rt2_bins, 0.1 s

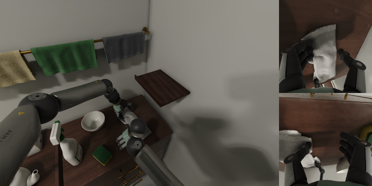R 470 16 28, 24 26 -94, -48 87 12, 79, tips 0 -49 145, 23 47 146, 0 48 146, -23 48 147. L 671 11 41, 13 -31 -94, 33 -88 34, 69, tips 0 44 145, 23 -42 146, 0 -42 146, -23 -42 147. Base. Head -8 42. Camera 138 -12 706, 73 -10 -67, -14 -99 0

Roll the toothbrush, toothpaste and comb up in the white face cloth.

0 128 128 128 128 128 128 93 128 128 128 128 128 128 128 128 128 128 128 128 128 129 127 128 128 128 113 128 128 128 128 128 128 128 128 128 128 128 128 128 128 128 128 128
